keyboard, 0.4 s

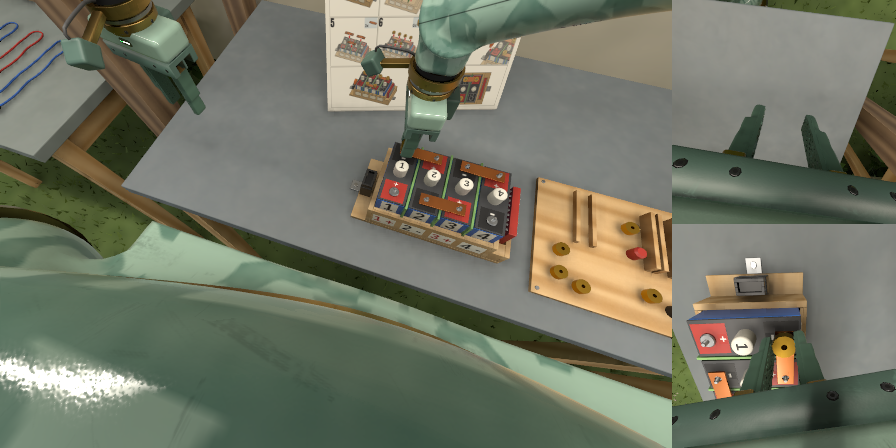R 130 385 315, 0 100 0, 14 0 99, 23. L -248 323 354, 0 100 0, -89 0 45, 42. Base. Head 19 68. Camera 497, 0 92 38, 100 0 0

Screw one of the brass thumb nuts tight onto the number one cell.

R> z15
